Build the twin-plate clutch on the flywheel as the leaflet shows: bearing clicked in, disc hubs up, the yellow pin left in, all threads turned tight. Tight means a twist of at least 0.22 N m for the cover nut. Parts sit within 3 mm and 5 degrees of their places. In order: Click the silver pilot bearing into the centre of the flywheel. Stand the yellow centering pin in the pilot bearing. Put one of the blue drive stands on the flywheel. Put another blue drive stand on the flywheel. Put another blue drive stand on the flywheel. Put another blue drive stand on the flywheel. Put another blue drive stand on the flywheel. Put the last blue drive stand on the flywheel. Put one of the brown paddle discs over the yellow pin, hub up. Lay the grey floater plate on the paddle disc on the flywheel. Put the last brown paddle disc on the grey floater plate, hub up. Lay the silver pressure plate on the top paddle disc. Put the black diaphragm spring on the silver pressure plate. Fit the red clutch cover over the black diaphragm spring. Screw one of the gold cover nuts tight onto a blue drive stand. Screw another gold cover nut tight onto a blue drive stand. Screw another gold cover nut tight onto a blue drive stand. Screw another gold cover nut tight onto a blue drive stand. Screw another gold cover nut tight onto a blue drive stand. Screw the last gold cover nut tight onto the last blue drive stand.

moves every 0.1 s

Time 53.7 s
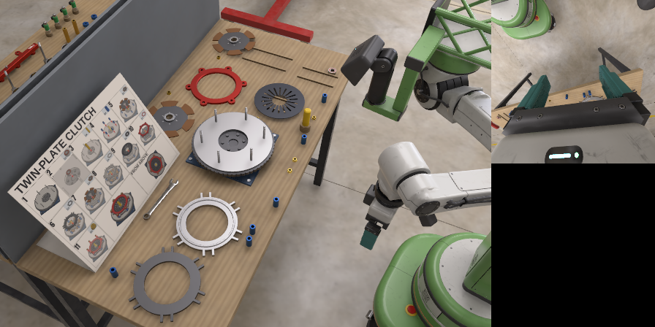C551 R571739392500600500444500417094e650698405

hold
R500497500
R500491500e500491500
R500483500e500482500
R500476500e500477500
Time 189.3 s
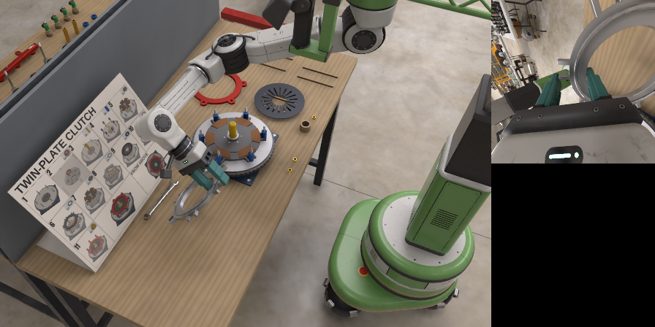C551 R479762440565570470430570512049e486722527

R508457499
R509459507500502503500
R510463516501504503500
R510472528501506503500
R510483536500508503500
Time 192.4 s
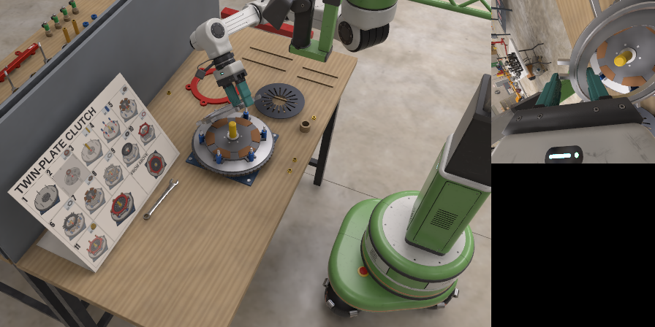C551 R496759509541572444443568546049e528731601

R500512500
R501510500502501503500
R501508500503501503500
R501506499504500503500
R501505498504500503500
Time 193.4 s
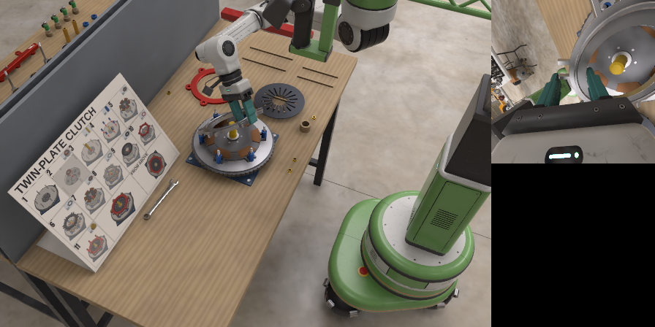C551 R499772505533583454436555554049e526731599

R504513495510500507500
R503512496509501507500
R503511497508501506500
R502509498507500506500
R502509498507500505500
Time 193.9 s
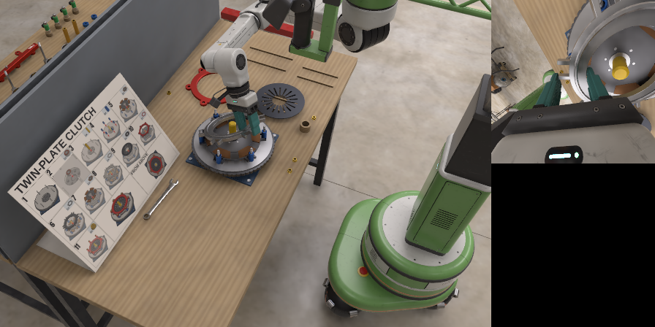C551 R500780503523592467432539561049e521728597

R502510497507500505500
R502510497507500505500
R502510497507500505500
R502510498507500505500
R501510499506500505500
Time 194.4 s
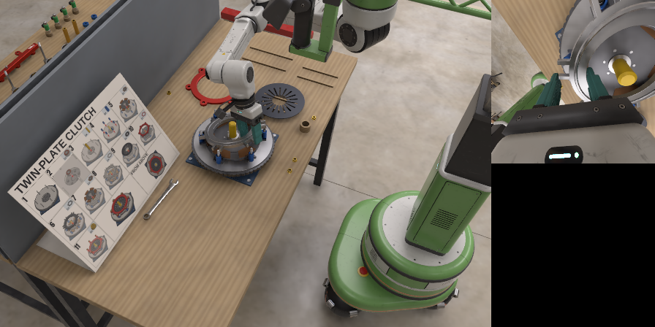C551 R501787501515597479429525566049e515726592

R501510499506500505500
R501510499507500505500
R501510499507500505500
R501510499507500505500
R501509499506500505500
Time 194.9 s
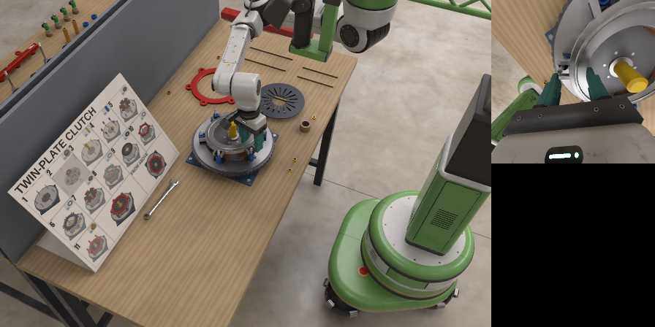C551 R502794500507599491427511568049e509725586

R500508499506500505500
R501507500505500504500
R500508500504500503500
R500506500503500502500
R500503500501500501500
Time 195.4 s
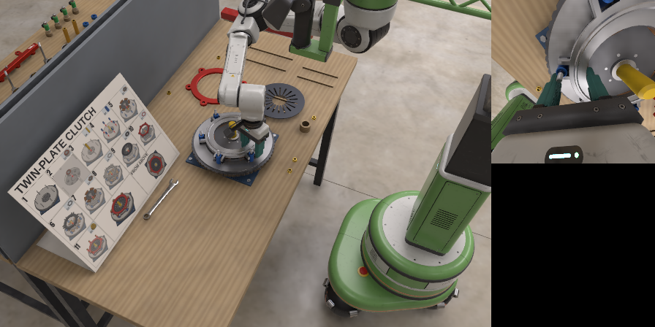C551 R502799500500600500427500568049e505725581

R501499500
hold
hold
R500497500501500501500
hold
hold
hold
R500500500500500500512
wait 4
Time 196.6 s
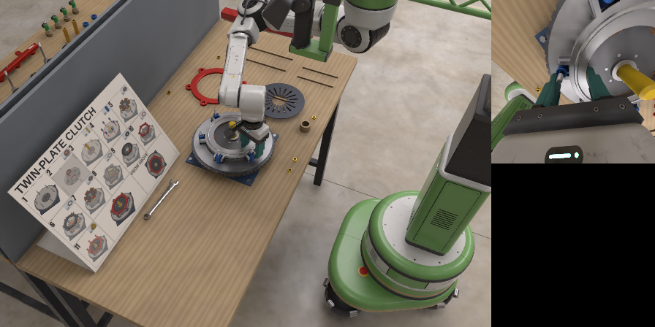C551 R502799500500600500427499568056e505725581

hold
hold
hold
R501488500498500499500
R501474502
R502461509499498499500
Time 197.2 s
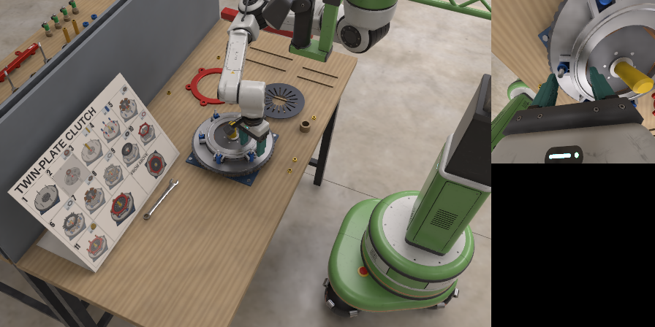C551 R502794500500600499427501568061e505723583

R504457518500495499518
R506469535500492500500
R508486549501489501500
R509500556501488500500
R509505557500487500500
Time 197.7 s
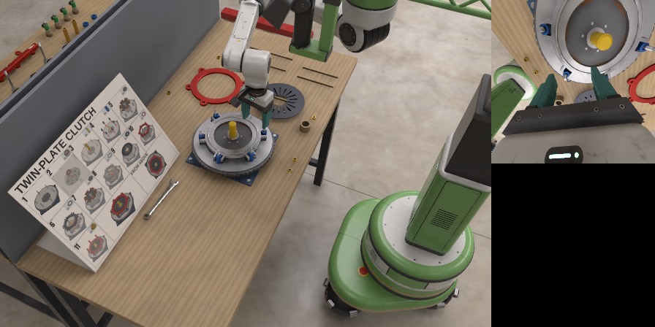C551 R505782519500600499417501556070e519710600

R509507557500487500500
R510507557500487501500e561486533
R510507557501487501500e562485529
R510507557501488500500e559484522
R509507557501488500500e557484517
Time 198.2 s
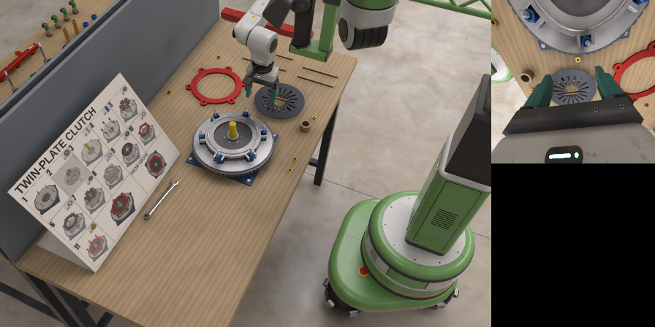C551 R510786549500600500407500536079e551702617

R509509556500487500500
R509516554500487500500
R508524548501487500500
R506533535501489501500
R503538521500492501500
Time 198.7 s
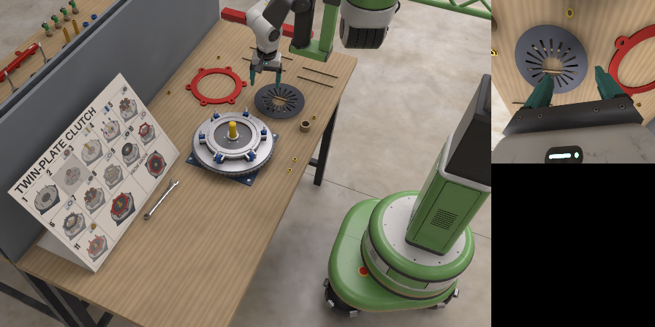C551 R515797575499600500401499514079e572700621

R501533509500495500500
R501523503
R500511501
R500504500
hold
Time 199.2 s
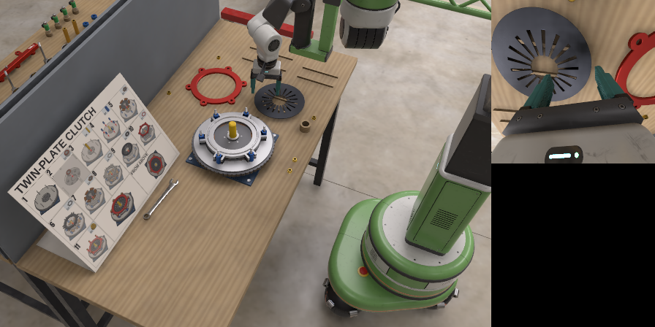C551 R515807577499600500400499510079e572707620

R500499500500499500500
hold
hold
hold
R498505492
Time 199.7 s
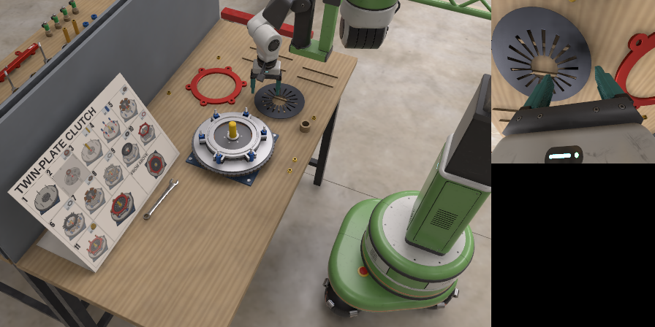C551 R515807577499600500400499509079e572706620

R496511486
R496513488
R498511495
R500506499500499500500
hold
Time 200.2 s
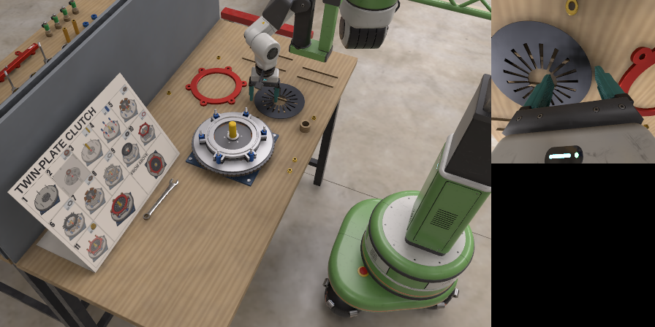C551 R514812573499600500400499508079e568711620

hold
R500500499500500500460
R500500500500500500460
R500500500500500500460
hold
hold
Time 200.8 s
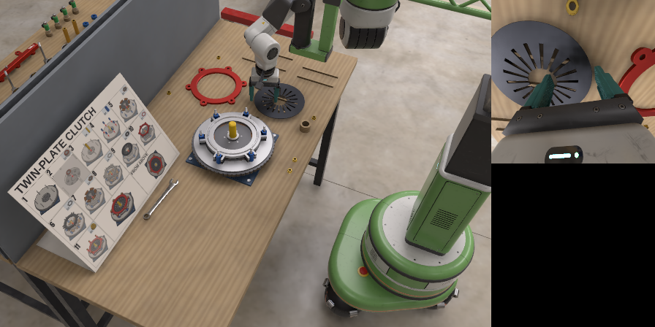C551 R514813573499600500400499508074e568711620

R500499500500500500460
R500499500500500500490
R500499500500500500490
R500499500500500500490
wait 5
R500490500
R500480500
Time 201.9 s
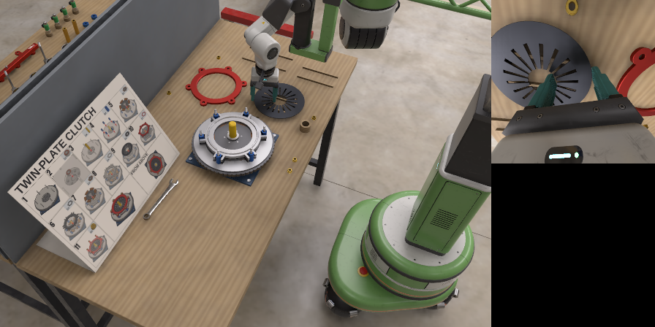C551 R513812573499600500400499508069e568711620

R501466499e505479502
R499455498500501499500
R495448493500502499500
R490449487500504499500
R483456478500507499500
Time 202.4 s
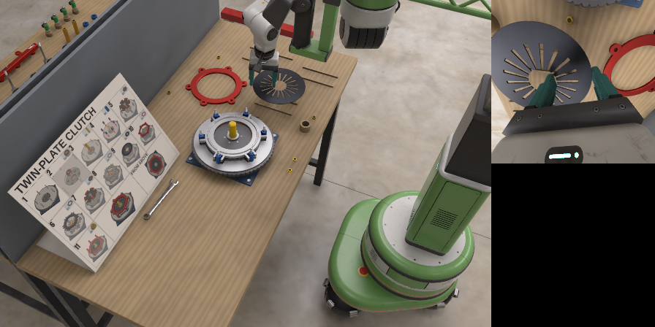C551 R511789570499600500401499511069e568696620

R476465469500509500500
R470477462500511500500
R467486459500512500500
R465492457500512499500
R465494457500512499500
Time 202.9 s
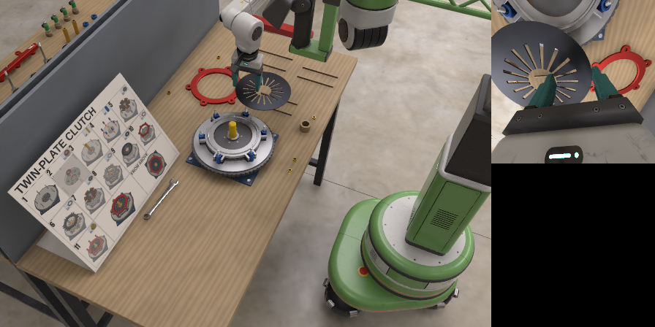C551 R496779551498600501405498531069e543694614

R466495457500513500500
R467495458500513500500
R468494460499511500500
R471495463499510500500
R477500471499508500500
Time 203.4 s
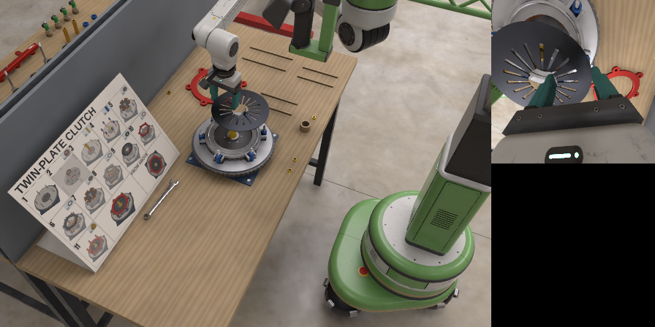C551 R478777530498600501414498552069e518697600

R483505478499506499500
R491508488499504499500
R497509495
R500506500
hold
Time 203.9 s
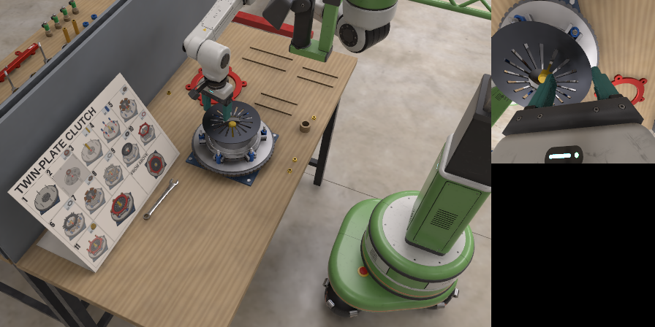C551 R473781524498600501418498557069e512701594

hold
hold
R501504500
R501510500
R500514499499499498500
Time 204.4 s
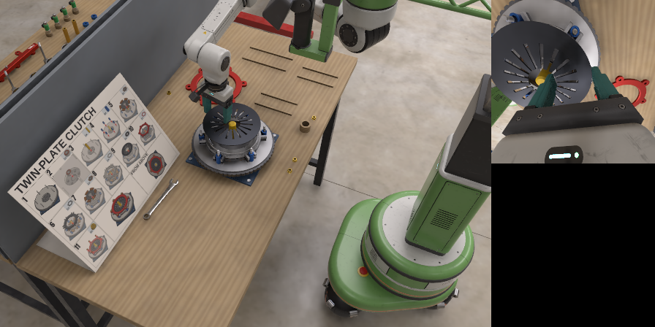C551 R474784524498600501418498557069e511702594

R500514499
R500515500499500499500
R501514500e502513501
R502511499
R502508499
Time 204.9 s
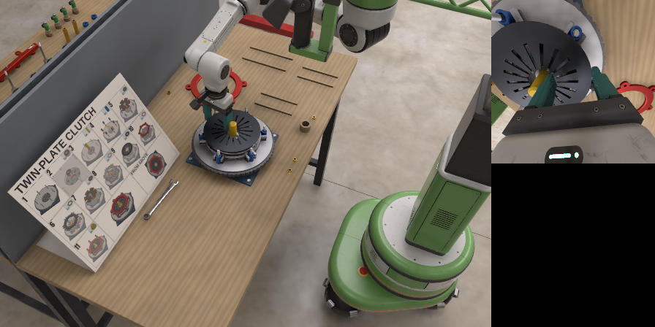C551 R474792524499600500418499557069e511708593

R502506499
R502505499
R502504499
R501504499
hold
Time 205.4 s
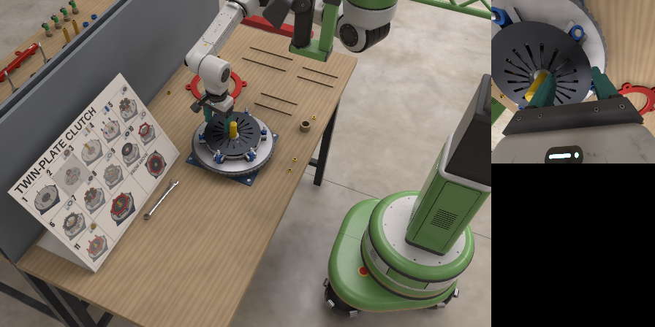C551 R474794524499600501418499557069e511709593

R501503499
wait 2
R501501499498500500500
R501498499497500500500
R501497499497500500500
R502496498497499500500
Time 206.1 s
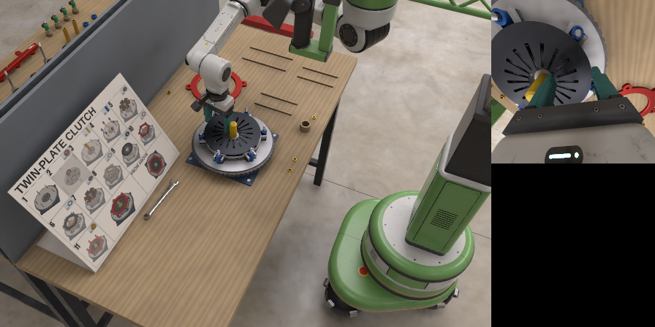C551 R474794524497600499418499557069e512710594

hold
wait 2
R502497499
R502497498
hold
R502497498
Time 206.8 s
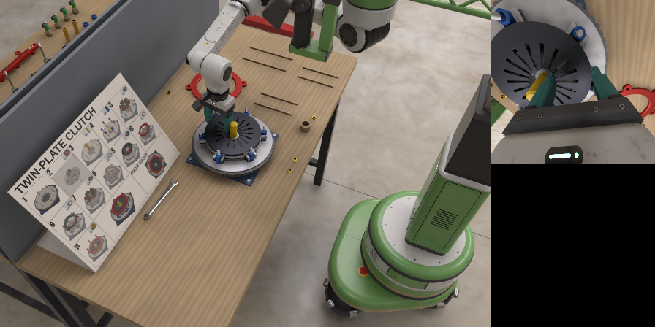C551 R474794524497600498417499556069e512710594

hold
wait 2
R501499499
R501500499
R502502499
R502503499
